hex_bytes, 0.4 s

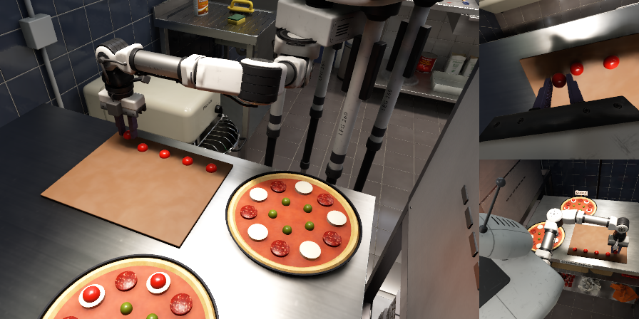R -288 557 794, -1 100 -1, 94 1 -35, 28. Base. Camera 614, 3 63 78, 100 -4 0

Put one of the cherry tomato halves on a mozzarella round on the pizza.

785CA17BF7FF805802C6B800800800
